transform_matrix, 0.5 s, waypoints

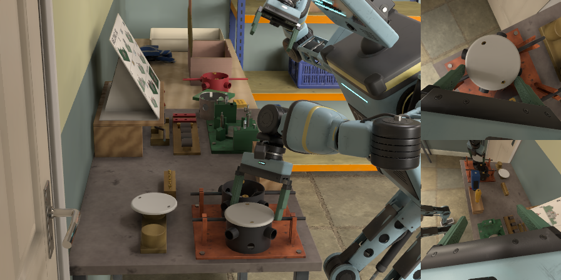R 324 -281 1171, 46 62 -64, 89 -24 40, 110. L 522 281 906, 27 25 -93, 67 -74 -1, 109. Camera 950 1637 1630, -21 -91 -37, -98 22 2
right matrix: -0.094 0.886 0.455 0.324 0.752 -0.236 0.615 -0.281 0.652 0.400 -0.644 1.171; gripper: 0.110
left matrix: 0.692 0.668 0.273 0.522 0.618 -0.744 0.255 0.281 0.374 -0.007 -0.928 0.906; gripper: 0.109

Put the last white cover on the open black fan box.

left matrix: 0.693 0.668 0.271 0.520 0.618 -0.744 0.254 0.278 0.371 -0.008 -0.929 0.906; gripper: 0.110
